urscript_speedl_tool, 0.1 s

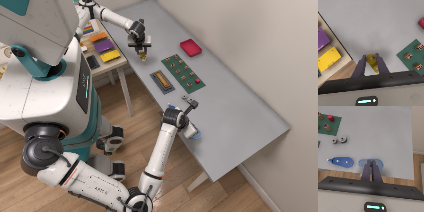R 163 784 364, 43 87 25, 51 0 -86, 7. L -106 793 890, -1 91 41, 100 1 1, 36. Base. Camera 866, 0 85 53, 100 0 0

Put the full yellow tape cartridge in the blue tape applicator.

speedl(in_tool([0.000, 0.000, 0.000, 0.00, 0.00, 0.00]), a=5) # right
rq_move(255) # right
speedl(in_tool([-0.054, 0.051, -0.050, -0.29, 0.00, 0.67]), a=5) # left
rq_move(255) # left
set_base([0.000, 0.000, 0.00])
